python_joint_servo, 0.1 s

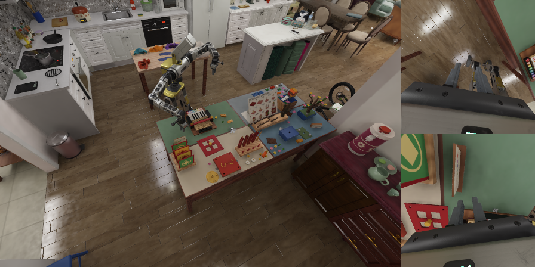R joints 83 84 -91 84 90 -82 108, 384 -540 153, 0 0 -100, -95 32 0, 21. L joints 108 68 -93 123 103 -98 56, 350 270 282, 0 1 -100, 1 -100 -1, 34. Torso joints 454. Base. Camera 935 -1360 1407, -24 55 -80, 90 44 3
right.servo_j([1.451, 1.474, -1.590, 1.463, 1.575, -1.430, 1.881])
right.gripper.move(0.021)
left.servo_j([1.882, 1.194, -1.618, 2.150, 1.790, -1.716, 0.973])
left.gripper.move(0.034)
torso.move(0.454)
base.move(0.000, 0.000, 0.000)

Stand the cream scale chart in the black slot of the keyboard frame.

right.servo_j([1.416, 1.432, -1.591, 1.293, 1.598, -1.396, 1.986])
